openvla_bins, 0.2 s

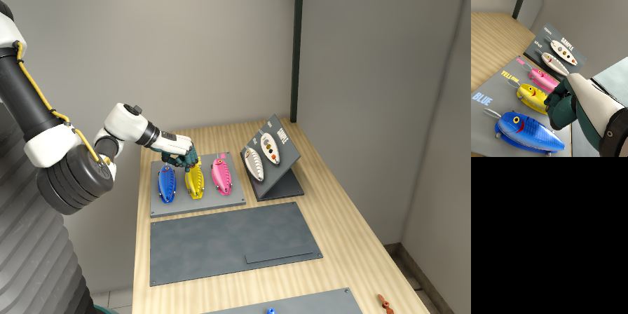R -136 33 1067, 21 81 55, 96 -27 3, 0, tips 21 44 80, 17 49 125, 6 44 75, -10 40 66, -23 39 60. Base. Camera 646, -4 -85 -53

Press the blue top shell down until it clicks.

100 132 124 128 128 128 0 128 128 128 128 128 128 128 128 128 128 128 128 128 128 128 128 128 128
